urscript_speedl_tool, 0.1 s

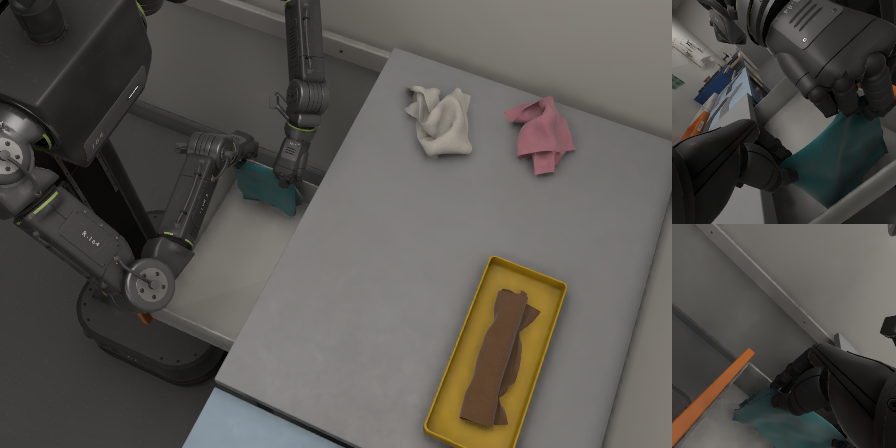R -221 1303 849, 0 100 0, 42 0 91, 0, tips 11 30 105, 21 42 106, 5 43 106, -8 36 47, -18 35 43. L -115 1304 801, 0 100 0, 41 0 91, 0, tips 13 -30 105, 19 -43 106, 6 -43 106, -9 -36 47, -18 -35 43. Base. Camera 2172, -1 88 47, 100 1 0

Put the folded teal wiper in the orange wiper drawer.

speedl(in_tool([0.001, -0.047, 0.033, 0.00, 0.00, 0.00]), a=5) # right
rq_move(255) # right
set_thumb([0.000, 0.000, 0.000]) # right
set_index([0.000, 0.000, 0.000]) # right
set_middle([0.000, 0.000, 0.000]) # right
set_ring([0.000, 0.000, 0.000]) # right
set_little([0.000, 0.000, 0.000]) # right
speedl(in_tool([0.005, -0.040, 0.037, -0.10, 0.02, -0.01]), a=5) # left
rq_move(255) # left
set_thumb([0.000, 0.000, 0.000]) # left
set_index([0.000, 0.000, 0.000]) # left
set_middle([0.000, 0.000, 0.000]) # left
set_ring([0.000, 0.000, 0.000]) # left
set_little([0.000, 0.000, 0.000]) # left
set_base([0.000, 0.000, 0.00])
